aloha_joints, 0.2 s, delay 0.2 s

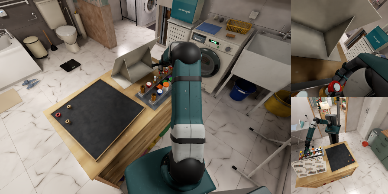R joints 19 47 84 12 0, 707 -202 109, 0 0 -100, 95 -32 0, 23, tips 15 25 125, 24 62 126, 6 64 125. Torso joints 713. Base. Head -18 52. Camera 12 149 778, 59 -19 -79, -31 -95 0
[0.325, 0.816, 1.472, 0.207, 0.001, 0.24, 0.015, 0.025, 0.125, 0.024, 0.062, 0.126, 0.006, 0.064, 0.125, 0.713, 0.000, 0.000, 0.000, -0.317, 0.904]

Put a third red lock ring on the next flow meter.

[0.325, 0.836, 1.471, 0.187, 0.001, 0.08, 0.017, 0.043, 0.120, 0.022, 0.052, 0.123, 0.006, 0.057, 0.122, 0.713, 0.000, 0.000, 0.000, -0.316, 0.905]
